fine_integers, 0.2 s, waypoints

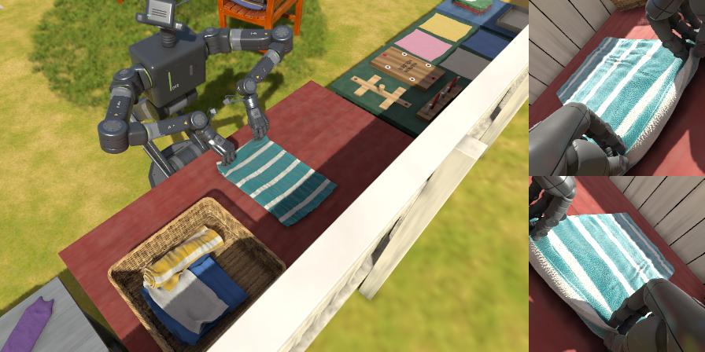R 495 -98 819, 6 0 -100, 94 34 6, 0, tips 16 41 124, 20 56 126, 4 53 126, -13 47 121, -28 49 110. L 486 82 818, 6 0 -100, -94 34 -5, 0, tips 15 -41 125, 20 -56 127, 4 -56 125, -12 -49 122, -27 -50 109. Base. Camera 1262 -703 1951, -41 45 -79, 72 69 2
49487,-9808,81926,17743,25312,616,0,1639,4091,12357,2010,5607,12626,400,5323,12574,-1257,4684,12143,-2765,4888,10966,48608,8241,81832,-17712,25346,-508,0,1494,-4140,12481,1992,-5647,12687,433,-5596,12480,-1210,-4867,12196,-2728,-4980,10919,0,0,0

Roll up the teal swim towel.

49420,-9852,82024,17800,25380,465,0,1981,7393,10632,1940,3410,11595,481,4261,12043,-1257,4673,12142,-2751,4929,10965,48537,8234,81946,-17733,25387,-425,0,2048,-7828,10457,1949,-3181,11597,477,-4617,12036,-1208,-4864,12196,-2720,-4977,10919,-2,1,-1
